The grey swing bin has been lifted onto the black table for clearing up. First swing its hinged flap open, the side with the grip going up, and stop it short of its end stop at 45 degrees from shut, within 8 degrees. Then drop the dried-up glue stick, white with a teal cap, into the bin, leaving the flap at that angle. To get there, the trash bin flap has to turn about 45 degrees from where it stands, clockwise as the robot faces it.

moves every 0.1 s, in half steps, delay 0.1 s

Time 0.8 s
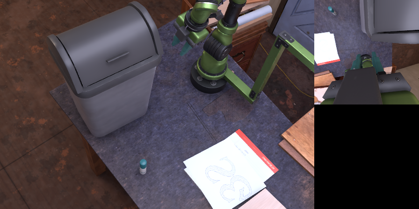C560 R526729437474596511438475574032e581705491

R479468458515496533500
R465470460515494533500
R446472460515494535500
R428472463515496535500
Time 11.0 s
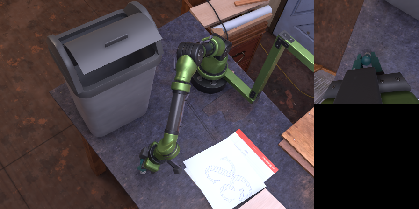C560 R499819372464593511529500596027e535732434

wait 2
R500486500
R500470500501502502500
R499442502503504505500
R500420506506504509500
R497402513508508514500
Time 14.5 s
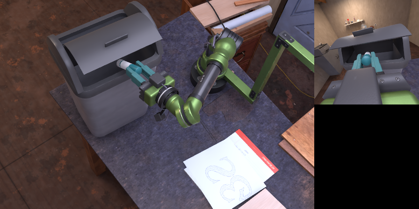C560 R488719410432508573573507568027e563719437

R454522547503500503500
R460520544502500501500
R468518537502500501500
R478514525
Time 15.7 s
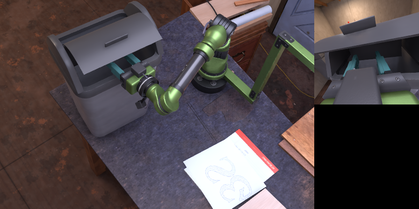C560 R476726424432504573573507568052e558714445

hold
hold
hold
hold
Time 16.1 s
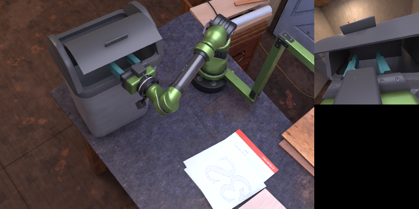C560 R476726424432504573573507568052e558714445

hold
hold
hold
R508498492500500500540
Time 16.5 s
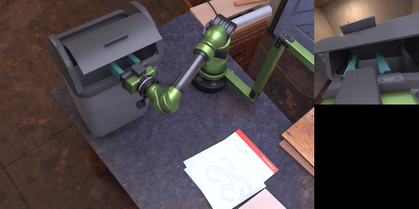C560 R476726424432504573573507568052e558714445

R518498481500500500540
R533498462500500500540
R548496446500500500535
R559494435
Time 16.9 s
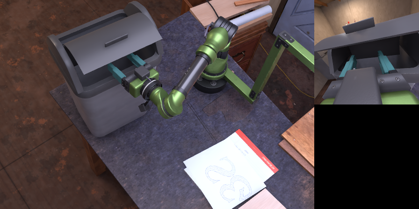C560 R480725419432504573573507568073e560716443

R565494431
R558494439
R547496450
R532498465
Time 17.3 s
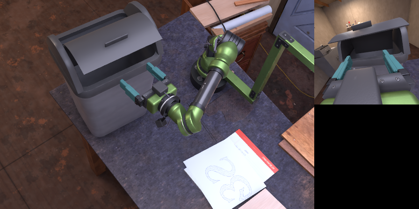C560 R492724406432504573573507568094e566722433

R519498478
R508498492
hold
R500500500
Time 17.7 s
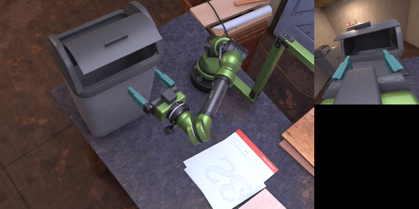C560 R497724400432504573573507568094e568725429

hold
hold
hold
hold
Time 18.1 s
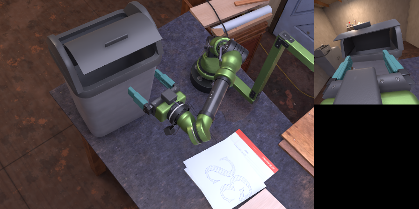C560 R497724400432504573573507568094e568725429

hold
hold
hold
hold
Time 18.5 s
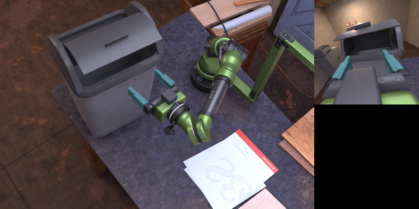C560 R497724400432504573573507568094e568725429

done
